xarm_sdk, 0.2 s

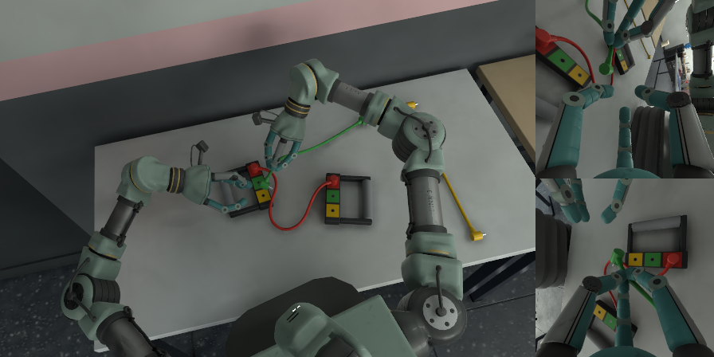R 533 -125 139, -28 55 -79, 68 -47 -57, 0, tips 0 -4 147, 8 4 148, -9 3 148. L 489 -21 158, -30 -83 -47, -11 -46 88, 35, tips 0 25 146, 22 -13 146, -22 -12 147. Base. Camera 1 65 1044, 48 -15 -86, -41 -91 -7
right.set_servo_cartesian([533.4, -124.8, 139.2, -144.1, -13.8, 45.5])
right.set_gripper_position(0)
right.move_thumb(0.0, -4.4, 146.7)
right.move_index(8.2, 3.6, 148.5)
right.move_middle(-9.0, 2.6, 147.8)
left.set_servo_cartesian([489.1, -20.8, 158.2, 118.0, 2.8, -18.5])
left.set_gripper_position(207)
left.move_thumb(0.0, 25.2, 146.4)
left.move_index(22.2, -12.7, 146.3)
left.move_middle(-21.8, -12.3, 146.7)
base.move(0.0, 0.0, 0.0)

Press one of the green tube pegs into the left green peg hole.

right.set_servo_cartesian([500.9, -122.7, 143.4, -142.0, -15.9, 52.0])
right.move_thumb(0.0, 4.4, 141.7)
right.move_index(-7.4, -4.4, 139.5)
right.move_middle(5.8, -3.3, 139.8)
left.set_servo_cartesian([487.1, -25.0, 156.0, 118.0, 2.8, -18.5])
left.move_thumb(0.0, 24.8, 146.5)
left.move_index(22.4, -12.7, 146.2)
left.move_middle(-21.2, -12.6, 146.2)
